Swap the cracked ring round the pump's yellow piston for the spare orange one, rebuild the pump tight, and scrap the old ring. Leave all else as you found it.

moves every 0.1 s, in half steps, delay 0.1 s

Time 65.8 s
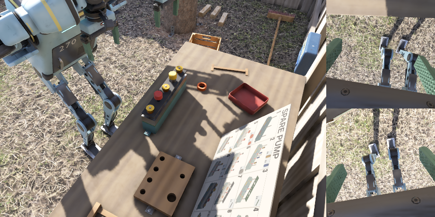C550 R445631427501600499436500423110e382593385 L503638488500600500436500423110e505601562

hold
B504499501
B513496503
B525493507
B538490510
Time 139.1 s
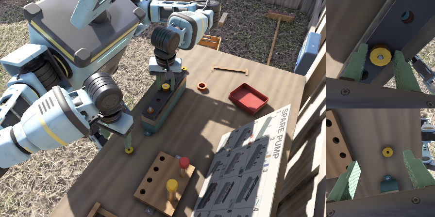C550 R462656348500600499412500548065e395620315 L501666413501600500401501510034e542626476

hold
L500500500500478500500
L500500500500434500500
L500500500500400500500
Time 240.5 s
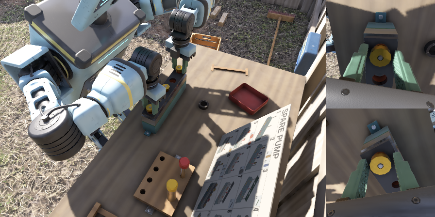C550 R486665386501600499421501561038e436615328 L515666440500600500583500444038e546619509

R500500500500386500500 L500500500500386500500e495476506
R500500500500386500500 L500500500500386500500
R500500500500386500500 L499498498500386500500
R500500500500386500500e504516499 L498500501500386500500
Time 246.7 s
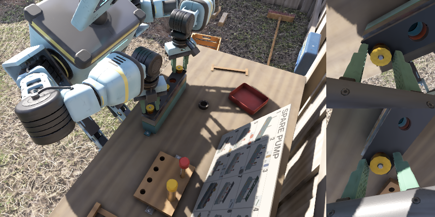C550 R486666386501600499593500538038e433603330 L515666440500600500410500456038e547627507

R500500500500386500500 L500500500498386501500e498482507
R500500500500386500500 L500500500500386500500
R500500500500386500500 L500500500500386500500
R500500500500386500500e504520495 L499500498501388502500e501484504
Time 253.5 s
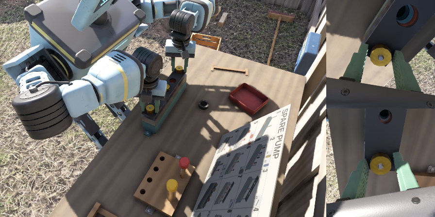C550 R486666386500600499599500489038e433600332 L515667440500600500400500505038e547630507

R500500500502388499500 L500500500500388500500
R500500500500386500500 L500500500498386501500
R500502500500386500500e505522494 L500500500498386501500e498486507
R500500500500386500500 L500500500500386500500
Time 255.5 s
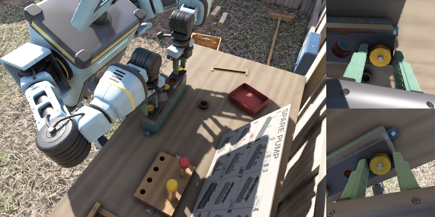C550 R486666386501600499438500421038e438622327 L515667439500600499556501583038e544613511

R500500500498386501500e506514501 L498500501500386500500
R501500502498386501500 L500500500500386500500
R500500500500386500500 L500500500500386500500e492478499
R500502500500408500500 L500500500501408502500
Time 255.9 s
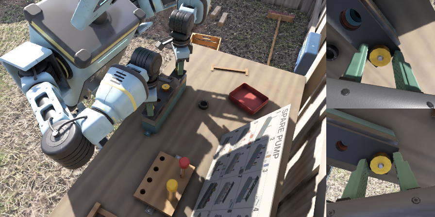C550 R486666387501600499518499402038e439626327 L515667439500600499476501597038e543609511

R499500498500452500500 L500500500500452500500
L500500500500486500500
hold
R500500500500500500500
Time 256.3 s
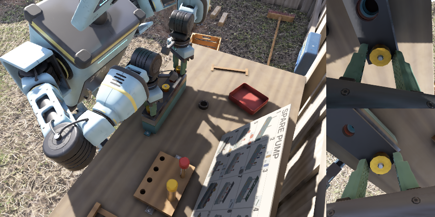C550 R485666386501600499548499412038e439628327 L515667439500600499446501584038e542607512

hold
hold
R500500500500500500462 L500500500500500500462
hold
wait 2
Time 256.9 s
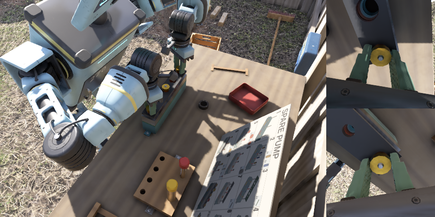C550 R485666386501600499548499412027e439628327 L515667439500600499446501584027e542607511

R501500502500522500500e497488500 L500500500500522500500
R501500502500566500500 L500500500500566500500
R500500500500600500500 L500500500500600500500
R500500500500612500500 L500500500500612500500
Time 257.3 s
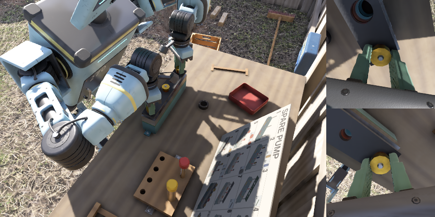C550 R485666386501600499528499404027e439626327 L515667439500600499466501594027e543608511

R500500500500614500500e496482501 L500500500500612500500e503514498
R500500500500614500500 L500500500500612500500
R500500500500614500500 L500500500500614500500
R500500500500614500500e494484499 L500500500499614498500
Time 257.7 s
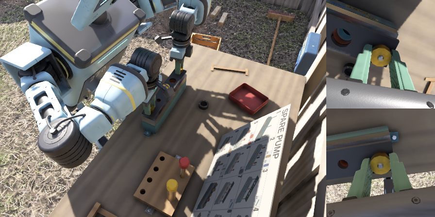C550 R485666386501600499448500414027e438623327 L515667439500600500546501589027e544612511

R500500500500614500500 L500500500499614498500e504516499
R500500500500614500500 L500500500500614500500
R500500500500614500500e494480502 L500500500500614500500e504512499
R499500498500612500500 L500500500500614500500
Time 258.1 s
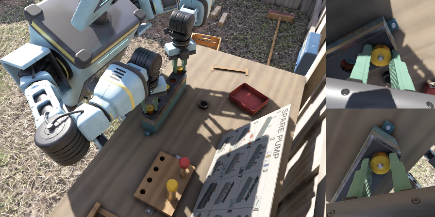C550 R486666386501600499402501481027e438620327 L515667439500600500597500525027e545616510

R499500498500612500500 L500500500499614498500
R499500498500614500500e494480502 L500500500499614498500
R499500498500614500500 L500500500500614500500
R499500498500614500500 L500500500500614500500e502512496
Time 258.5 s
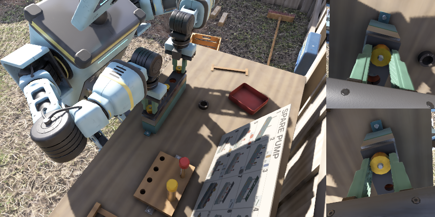C550 R486666386501600499420501560027e436616327 L515667439500600500584500445027e546620509

R499500498500614500500 L500500500500614500500
R497500500500614500500e494476505 L500500500499614498500
R497500500500614500500 L500500500499614498500
R497500500500614500500 L500500500499614498500e502512499
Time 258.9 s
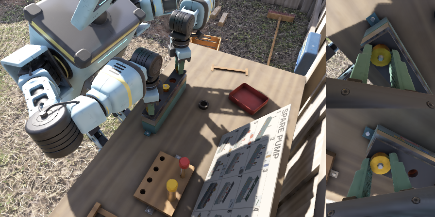C550 R486666386501600499491501600027e435611328 L515667439500600500515500401027e547623509

R498500501500614500500 L500500500500614500500
R498500501500614500500e493472508 L500500500500614500500
R498500501500616500500 L500500500500616500500
R498500501500618500500 L500500500500618500500e503512500
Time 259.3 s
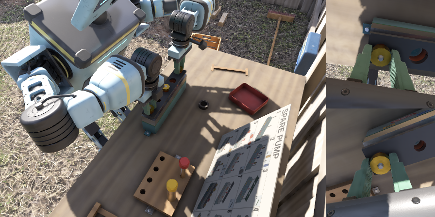C550 R486666386501600499567500574027e434606329 L515667439500600500438500422027e547626508

R500500500500618500500 L500500500500618500500
R500500497500618500500 L500500500499618498500
R500500497501598502500 L500500500500596500500
R500500500501552502500 L500500500500552500500e500500500
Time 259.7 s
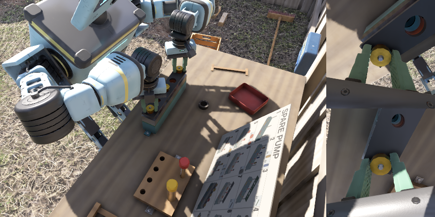C550 R486666386501600499600499500028e433602331 L515667439500600499400500494028e547630507

hold
hold
hold
R500500500500504500515 L500500500500504500515
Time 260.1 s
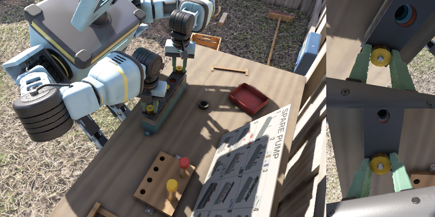C550 R486666386501600499598499478028e433601331 L515667439500600499401500515028e547630507

hold
L500500500500502500500
hold
R500494500500498500500 L500494500500498500500
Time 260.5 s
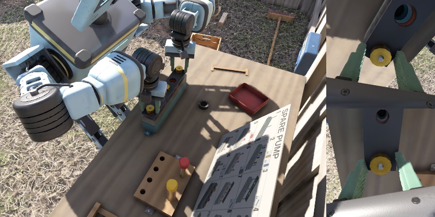C550 R486666386501600499597499477043e433601331 L515667439500600499401500517043e547630507

R500480500500492500500e494484505 L500482500500494500500
R501466494500484500507e490484503 L502466506500486500500
R504454482500476500500 L507450515500474500500
R508456458500470500500 L516444531500466500500
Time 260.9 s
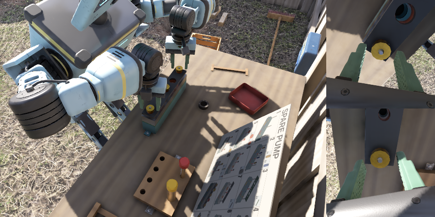C550 R486661386501600499599499485050e432599332 L515662440500600499400500509043e547627507

R516470432500466500500 L523450550500464500500e488466560
R522488413500464500500 L531460567503464500500e482464582
R524494403500464500500 L534464574501464502500e477476588
R525494401499464498500 L537464575500464500500e474488585
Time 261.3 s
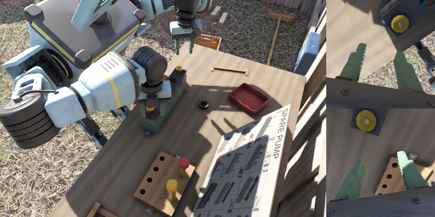C550 R489655370501600500599500510050e426601328 L521651452500600500402500482043e545621519

R525496401497462500500 L536468576500464500500
R523496402498462501500 L534468574502464499500
R523496402500462500500 L535470572502466499500
R525496401499464498500 L529480558501470502500
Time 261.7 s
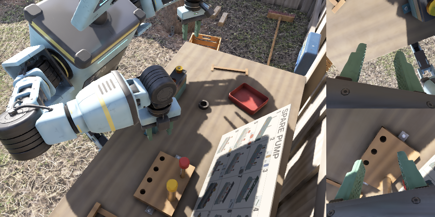C550 R494654349500600500593500536050e422607324 L528644468500600499410500457043e539620536

R525496401499464498500 L520500540501474502500
R525496401497462500500 L511512521502480499500
R523496402497462500500e515506503 L504518509502486499500
R521502416500466500500e515502506 L501514502500472500500
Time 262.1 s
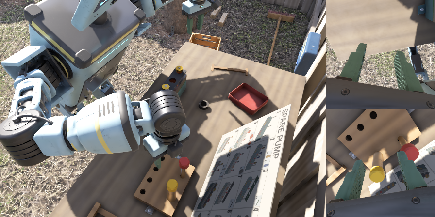C550 R499653328500600499580500560050e423611323 L532644476500600500419500442043e535622545

R515512441500472500500e515508503 L500508500500432500500
R509520466499478498500 L500502500500422500500
R503522485497484500500 L500500500500454500500
R502516496497470500500 L500498500500486500500
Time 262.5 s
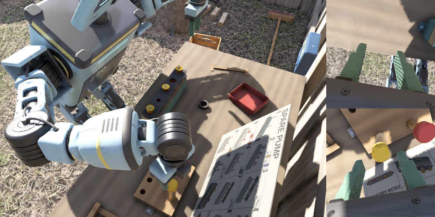C550 R502656316500600500567500574050e426612323 L532646476500600500449500414043e534622546

R503508500500432500500
R502502499500400500500
R500500500500388500500
R498500501500386500500
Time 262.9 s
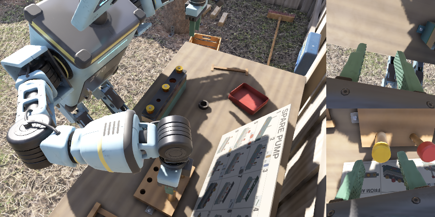C550 R502658316500600499519501598050e426614323 L532646476500600500451500413043e534622546

R500500500500388500500e502504499
R500500500500388500500
R500500500500386500500
R500500500500386500500
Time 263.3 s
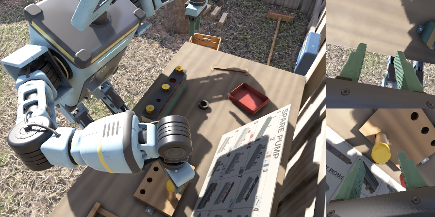C550 R502658316500600499440501580050e426616322 L532646476500600500451500413043e534622546

R500500500500386500500e500500500
R500500500500386500500
R500500500498386501500
R500500500498386501500
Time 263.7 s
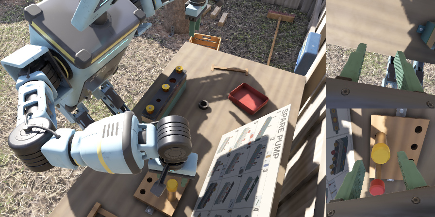C550 R502658316501600499400501509050e426617322 L532646476500600500451500413043e534622546

R500500500500386500500
R500500500501386502500
R500500500501388502500e501498502
R500500500500408500500
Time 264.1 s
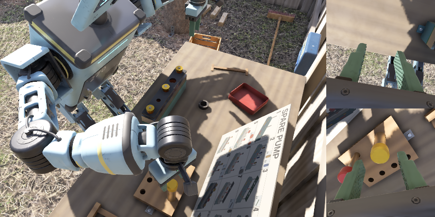C550 R502658316500600499427500432050e427619322 L532646476500600500451500413043e534622546

R500500500500450500500
hold
hold
hold
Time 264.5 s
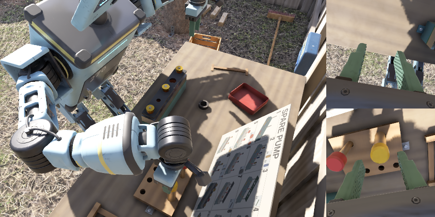C550 R502658316500600499452499412050e427618322 L532646476500600500451500413043e534622546

R500510503
R500522503
R500534500
R500536500
R500532500
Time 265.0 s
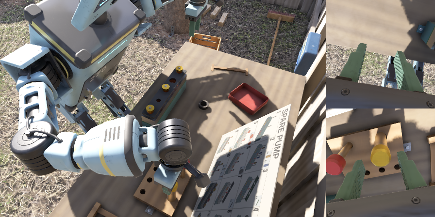C550 R502662316500600499452499412050e426620321 L532646476500600500451500413043e534622546

R500520500
R500510500
hold
hold
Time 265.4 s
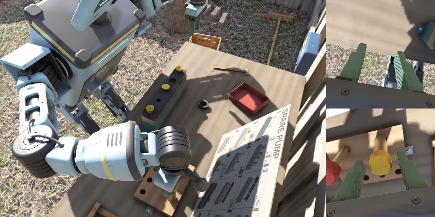C550 R502667316500600499452499412050e426623321 L532646476500600500451500413043e534622546

R500500500500500500460
R500500500500500500460
R500500500500500500460
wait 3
R500500500500500500460
R500500500500500500468
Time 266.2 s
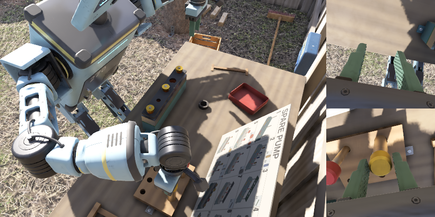C550 R502667316500600499452499412031e426623321 L532646476500600500451500413043e534622546

hold
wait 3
R500484500500502500500
R501466502
R499434508499506498500
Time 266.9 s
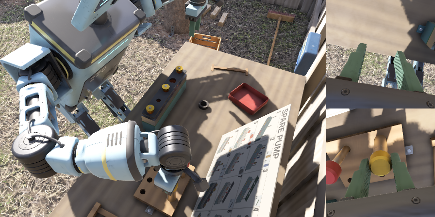C550 R502665316500600499451499413031e426622321 L532646476500600500451500413043e534622546

R497412520499508498500
R493406543499510498500
R488422567500510500500
R484446588500510500500
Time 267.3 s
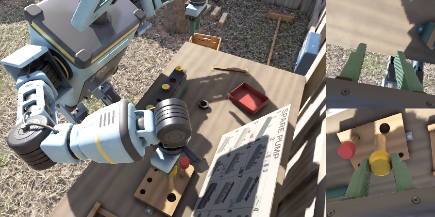C550 R501648323501600499446499416031e427615322 L532646476500600500451500413043e534622546

R483464599500510500500e492462509
R481474603500510500500e494458512
R482474605502510499500e498462514
R483478603501510502500e511470517
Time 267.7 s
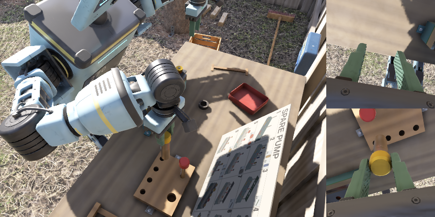C550 R497641343501600498440499420031e425608324 L532646476500600500451500413043e534622546

R486476604501508502500e519470521
R490476606500508500500e524470525
R496476606502510499500e530470530
R503476606500510500500e539468538
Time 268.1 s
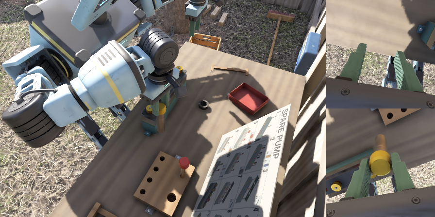C550 R495636366501600498435499424031e429602329 L532646476500600500451500413043e534622546

R509476604500510500500e545468546
R516476603500508500500e549466554
R522476601500508500500
R527474601502510499500
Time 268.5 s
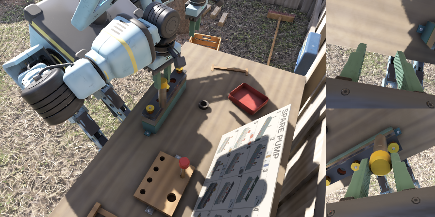C550 R497632388500600498430499429031e438595338 L532646476500600500451500413043e534622546

R528476602502510499500
R529478601500508500500
R528482599500508500500
R526498593500510500500
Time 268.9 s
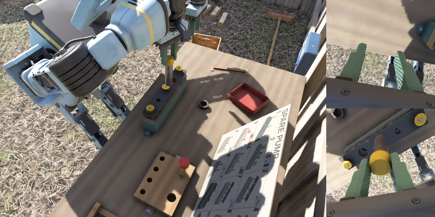C550 R503627410500600499425499434031e450589354 L532646476500600500451500413043e534622546

R523520583499512498500
R515542556499510498500
R509552531502508499500
R503544510
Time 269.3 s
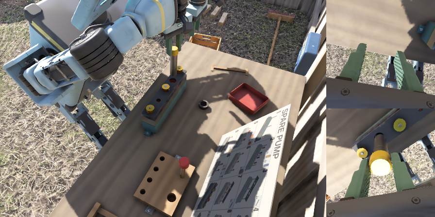C550 R507633425501600498420500440031e458589367 L532646476500600500451500413043e534622546

R500528500500502500500
R499510498500502500500
hold
R500496500
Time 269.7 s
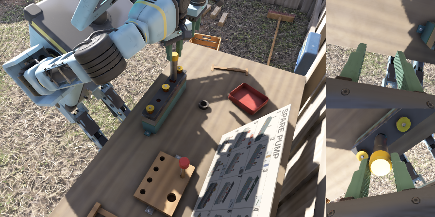C550 R507639426501600499419500441031e460592366 L532646476500600500451500413043e534622546

hold
R500498500
R497506500e497498500
R496516501e498500497
R497520500e502506496
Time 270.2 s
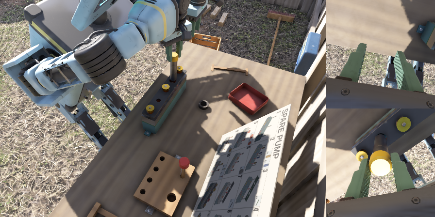C550 R507640426501600499419500441031e460592366 L532646476500600500451500413043e534622546

R499522498e504508495
R500522500500494500500e505510496
R500522500500486500500e505510496
R500528500500478500500
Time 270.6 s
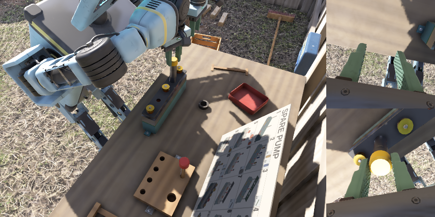C550 R507645426501600499421500439031e460594365 L532646476500600500451500413043e534622546

R500534500500470500500
R500540500500466500500
R500540500500466500500
R498536501500470500500
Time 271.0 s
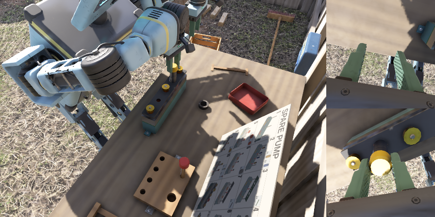C550 R507653426501600499436500423031e462599363 L532646476500600500451500413043e534622546

R498540501498474501500
R500538500500480503500
R500534500500486503500
R500528500
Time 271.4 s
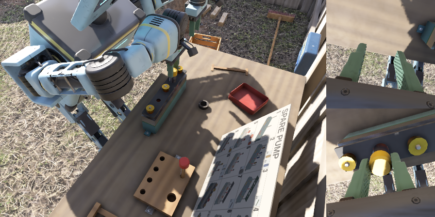C550 R507659426501600499450500413031e464603362 L532646476500600500451500413043e534622546

R499526498
R499520498
hold
hold
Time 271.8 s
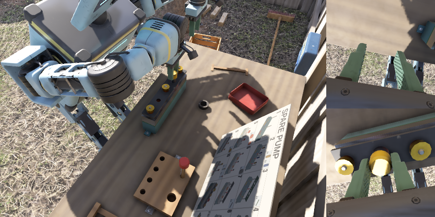C550 R507662426501600499452500412031e465605362 L532646476500600500451500413043e534622546

hold
R500514500
R500520500
hold
R499514498
